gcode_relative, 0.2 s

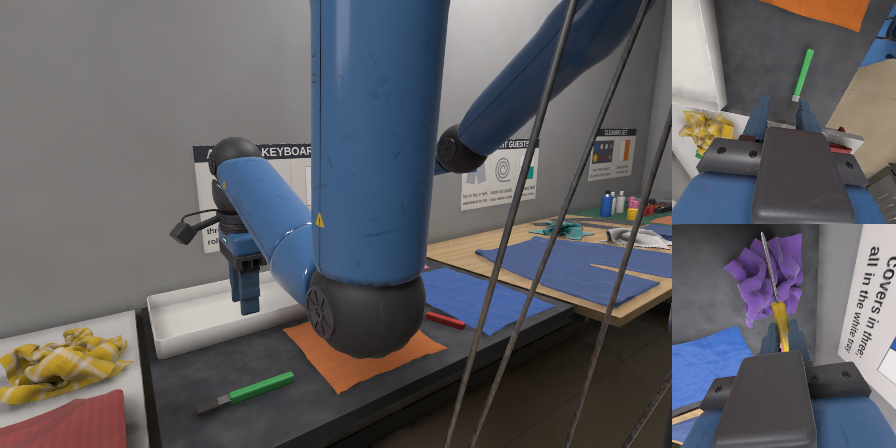R 727 -181 186, 30 0 -95, 95 5 30, 16. L 408 233 157, 9 0 -100, -100 0 -9, 40. Base. Camera -144 379 388, 84 -50 -20, -51 -86 -4

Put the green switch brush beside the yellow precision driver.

T1 G91 G1 X-0.4 Y0.0 Z0.3 A0.0 B0.0 C0.0 S13.1
M100 (base) -20.3 -2.1 0.0
